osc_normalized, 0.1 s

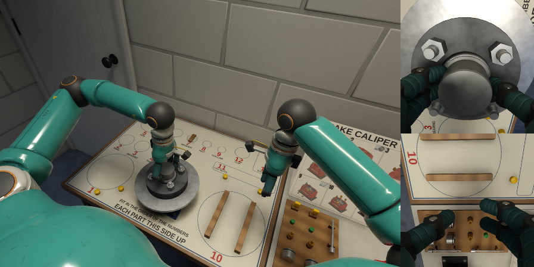R 420 -265 212, -1 0 -100, 100 3 -1, 28, tips 0 -23 145, 12 22 147, -12 22 146. L 389 36 131, 2 1 -100, -100 0 -2, 44, tips 0 30 145, 12 -30 146, -12 -31 147. Base. Camera 21 -227 710, 68 28 -67, 42 -91 5

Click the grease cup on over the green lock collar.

[0.046, 0.049, -0.049, 0.000, 0.000, 0.028, 0.56, 0.000, 0.000, 0.000, 0.000, 0.000, 0.000, 0.000, 0.000, 0.000, 0.005, 0.000, -0.009, 0.000, 0.000, 0.000, 0.54, 0.000, 0.043, 0.024, 0.000, -0.038, 0.020, 0.000, -0.044, 0.019, 0.000, 0.000, 0.000]
